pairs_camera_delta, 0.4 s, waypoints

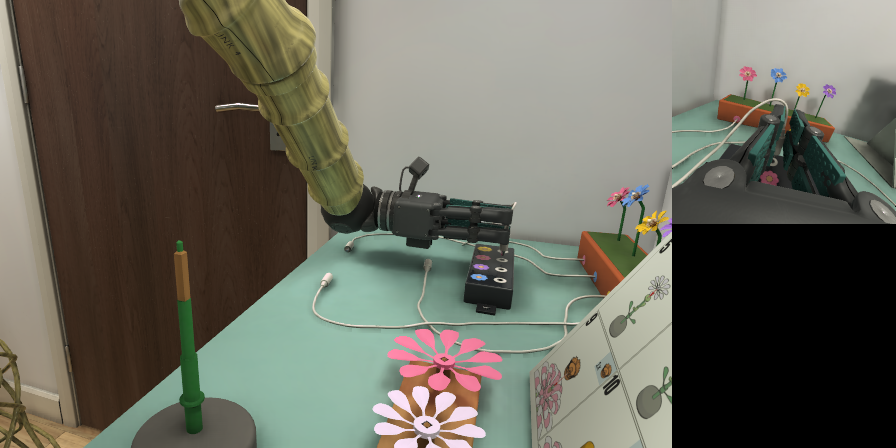R 235 0 700, 94 12 -32, -34 27 -90, 10. Camera 284, 2 -96 -29

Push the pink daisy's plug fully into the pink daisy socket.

position x=+0 y=+15 z=+5 rotation rx=+0.0 ry=+0.1 rz=+0.0 grip=-10
